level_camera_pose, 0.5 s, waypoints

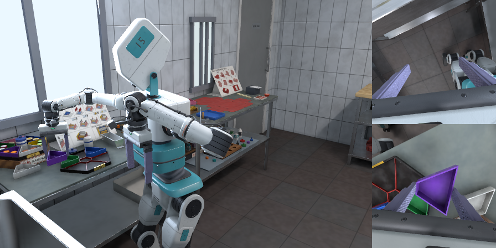R -668 662 1457, 0 100 -1, -95 0 -32, 90. L -170 521 996, 0 100 0, -58 0 82, 128. Base. Camera 1626, 0 32 95, 100 0 0
R333665614500600499405500468090 L458630499500600500442500582128 B500500500

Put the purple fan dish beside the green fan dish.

R345665621500600500440500420087
